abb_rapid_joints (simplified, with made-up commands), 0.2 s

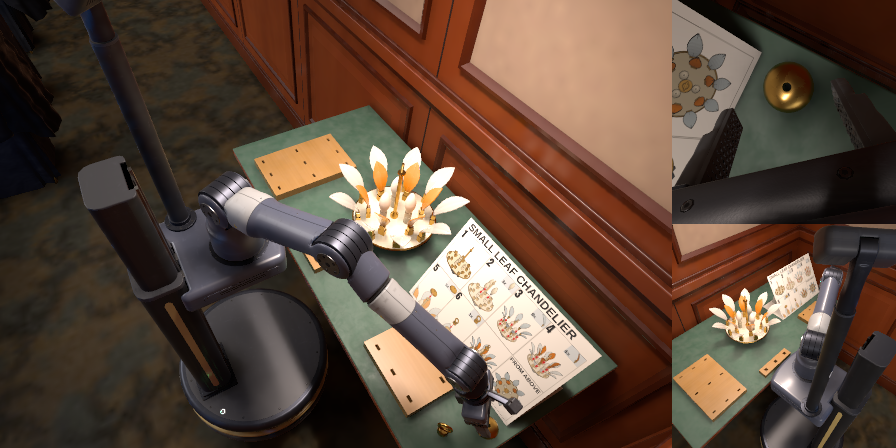R joints 66 79 31 12 45 -25, 392 -676 57, 30 -33 -89, -74 -67 0, 72. Torso joints 559. Base. Camera -55 -752 1096, 31 55 -78, 88 -48 1
MoveAbsJ [66.2,79.3,31.1,11.8,44.7,-24.9], v10, fine, tool0;
g_MoveTo 71.8;
Set_torso [558.7];
Set_base [0.0,0.0,0.0];

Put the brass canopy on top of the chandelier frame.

MoveAbsJ [66.6,81.7,28.8,14.1,44.2,-29.1], v80, fine, tool0;
